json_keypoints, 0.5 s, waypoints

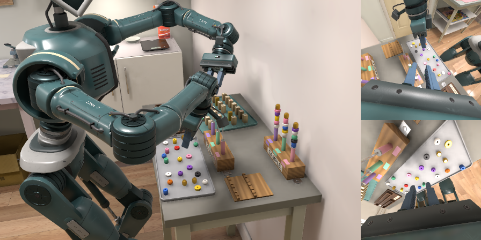R 378 -114 911, -25 24 -94, -35 -93 -14, 26. L 455 36 1008, -31 -68 -66, -89 45 -6, 22. Base. Camera 423 -1051 1478, -6 88 -47, 100 4 -6
{"right": {"points": [408.2, -142.2, 1024.1, 386.4, -92.3, 914.7, 370.5, -135.0, 908.1]}, "left": {"points": [491.4, 118.0, 1087.3, 435.8, 45.5, 1006.7, 473.5, 26.3, 1009.1]}, "base": [0.0, 0.0, 0.000]}

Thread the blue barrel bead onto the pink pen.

{"right": {"points": [348.6, -111.9, 1038.3, 343.9, -83.6, 919.5, 338.7, -129.4, 917.8]}, "left": {"points": [521.2, 116.9, 1064.1, 469.8, 30.5, 995.2, 510.1, 17.2, 994.9]}, "base": [-0.1, -0.1, 0.000]}
